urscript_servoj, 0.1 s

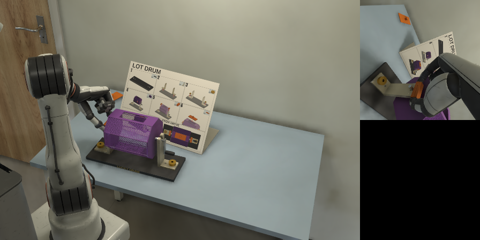R joints -51 1 126 -77 63 46, 467 232 160, 14 -52 -85, 96 27 0, 27, tips 23 34 177, 24 100 178, 9 64 89, -15 61 80, -31 59 72. Torso joints 414. Base. Camera -487 -734 1116, 68 45 -58, 56 -83 1
servoj([-0.8983, 0.0146, 2.1976, -1.3438, 1.0948, 0.8025])
rq_move(205)
set_thumb([0.023, 0.034, 0.177])
set_index([0.024, 0.100, 0.178])
set_middle([0.009, 0.064, 0.089])
set_ring([-0.015, 0.061, 0.080])
set_little([-0.031, 0.059, 0.072])
set_torso([0.414])
set_base([0.000, 0.000, 0.0000])

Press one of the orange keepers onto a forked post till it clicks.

servoj([-0.8996, 0.0178, 2.1921, -1.3383, 1.1003, 0.7968])
set_thumb([0.023, 0.032, 0.177])
set_index([0.025, 0.101, 0.178])
set_middle([0.009, 0.064, 0.090])
set_ring([-0.015, 0.062, 0.079])
set_base([0.000, 0.000, 0.0001])
